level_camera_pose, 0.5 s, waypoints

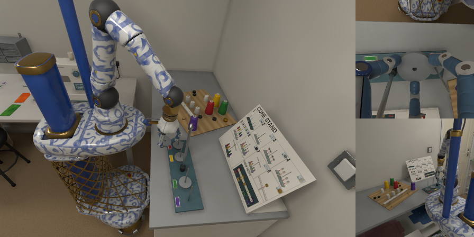R 0 596 528, -7 100 6, 39 -3 92, 50, tips 0 -32 146, 29 16 146, -29 17 146. Base. Camera 1603, 6 66 75, 100 -9 0
R500649382493600506539497592050t500500500i500500500m500500500 B500500500

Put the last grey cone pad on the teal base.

R508647352497600504541498591035t500510497i488492495m511492496
